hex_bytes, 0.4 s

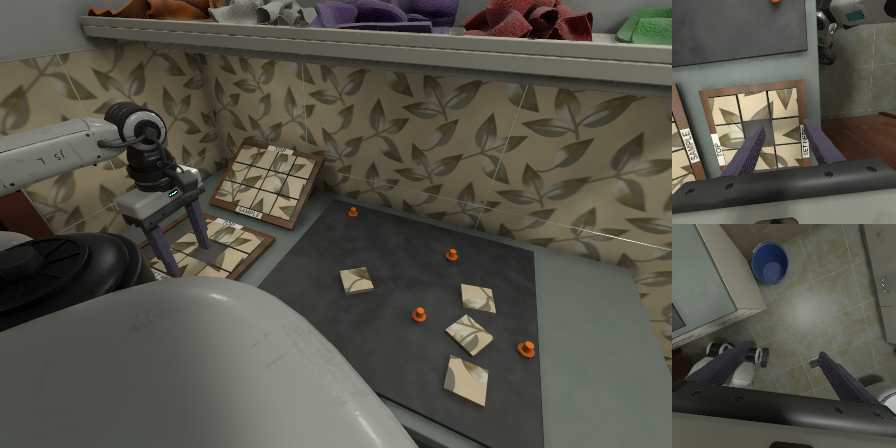R 477 256 -170, 0 100 0, 56 0 -83, 128. L -290 417 432, 0 100 0, -40 0 -92, 70. Base. Head 56 38. Camera 476, 0 62 79, 100 0 0

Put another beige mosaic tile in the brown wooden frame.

800800800800800800000C267757D380C7FF5FC736800800800800800
